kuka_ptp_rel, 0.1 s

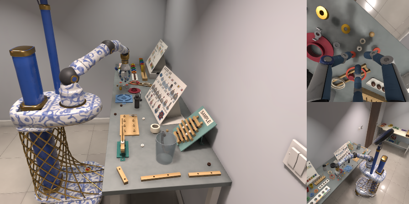R joints -43 62 31 57 -30 69 -24, 393 512 65, 0 -1 -100, -9 100 -1, 35, tips 0 -26 147, 22 13 147, -22 13 147. Torso joints 573. Base. Camera 371 -1182 701, 15 88 -45, 99 -14 5

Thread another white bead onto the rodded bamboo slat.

PTP_REL {A1 -0.13, A2 0.24, A3 -0.02, A4 -0.47, A5 -0.01, A6 0.21, A7 -0.09}
GRIP(35.1)
